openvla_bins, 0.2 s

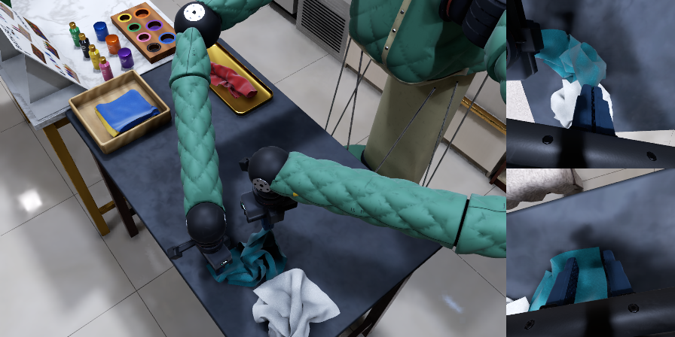R -98 240 1170, 1 59 80, -60 -64 48, 33. L 33 124 1050, -1 59 81, 93 -29 21, 1. Base. Camera 1104, 0 -58 -81

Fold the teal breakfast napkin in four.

128 129 129 128 128 128 77 128 128 128 128 128 128 0 128 128 128
